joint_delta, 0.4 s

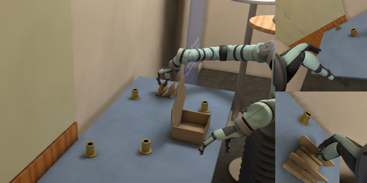R joints 53 62 -39 94 70 -93 90, 597 -344 52, 0 0 -100, 91 -40 0, 10, tips 13 28 105, 18 51 106, 4 50 105. L joints 10 123 -21 112 95 -23 56, 481 450 160, 17 -17 -97, -96 -23 -13, 81, tips 13 10 103, 18 -89 104, 3 -90 105. Torso joints 230. Base. Camera 765 1458 832, -2 -91 -42, -100 0 4

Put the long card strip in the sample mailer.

R500500500500500500500490t499509500i500492500m500491500 L500500501500499500500500t500500500i500500500m500500500 B500500500
